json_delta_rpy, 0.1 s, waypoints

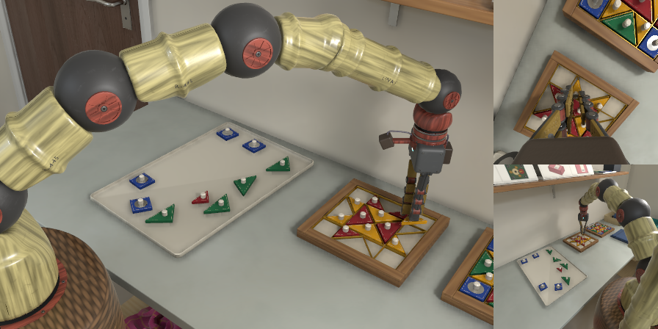R 803 -211 75, 1 0 -100, -67 -74 0, 11. Base. Camera -62 -757 832, 51 66 -56, 80 -61 1

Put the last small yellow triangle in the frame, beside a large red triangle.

{"arm": {"position": {"x": -0.2, "y": 0.8, "z": -0.6}, "grip": 0.06}, "base": {"forward": 0.1, "left": 0.3, "turn_left": 0.0}}
